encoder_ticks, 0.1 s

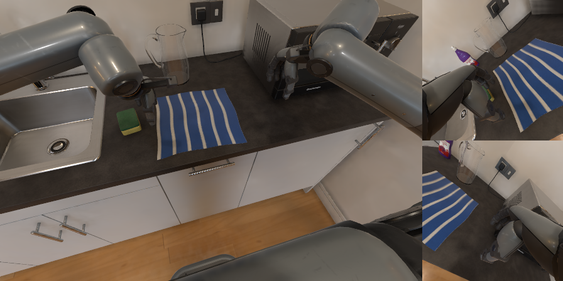R joints 5 77 6 132 62 -80 44, 508 -334 180, -1 0 -100, 100 -3 -1, 66, tips 17 6 124, 27 89 125, 6 88 125, -16 88 121. L joints 81 57 -66 109 -118 79 -111, 535 38 148, 0 0 -100, -100 3 0, 67, tips 17 -5 124, 27 -89 125, 6 -88 125, -16 -90 121. Torso joints 709. Camera 122 -20 515, 58 -16 -80, -27 -96 0
2104,2927,2117,3555,2755,1137,2545,66,17,6,124,27,89,125,6,88,125,-16,88,121,2973,2701,1294,3290,704,2950,787,67,17,-5,124,27,-89,125,6,-88,125,-16,-90,121,709

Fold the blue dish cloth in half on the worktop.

2232,2906,1932,3532,2672,1150,2615,59,17,14,124,27,84,125,6,87,125,-16,86,121,2959,2666,1276,3232,679,2913,761,62,17,-8,124,27,-86,125,6,-86,125,-16,-86,121,710
